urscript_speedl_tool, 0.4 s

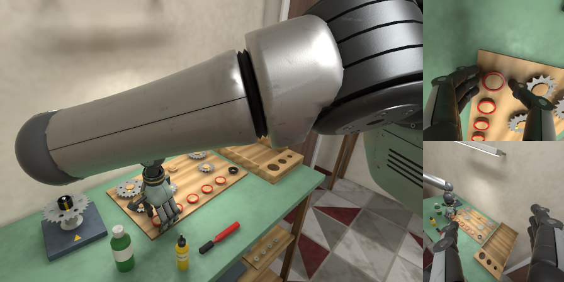R 352 66 749, -92 28 28, 19 -31 93, 126, tips 0 -75 145, 23 74 147, 0 74 147, -23 74 147. L -148 575 544, 0 100 1, -81 -1 58, 52, tips 0 36 145, 23 -34 146, 0 -34 146, -23 -34 146. Base. Camera 603, 1 49 87, 100 -2 0

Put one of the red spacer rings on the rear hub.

speedl(in_tool([0.000, 0.000, 0.000, 0.00, 0.00, 0.00]), a=5) # right
rq_move(0) # right
set_thumb([0.000, 0.000, 0.000]) # right
set_index([0.000, 0.000, 0.000]) # right
set_middle([0.000, 0.000, 0.000]) # right
set_ring([0.000, 0.000, 0.000]) # right
speedl(in_tool([0.000, 0.000, 0.000, 0.00, 0.00, 0.00]), a=5) # left
rq_move(179) # left
set_thumb([0.000, -0.013, 0.000]) # left
set_index([0.000, 0.014, 0.000]) # left
set_middle([0.000, 0.014, 0.000]) # left
set_ring([0.000, 0.014, 0.000]) # left
set_base([0.000, 0.000, 0.000])
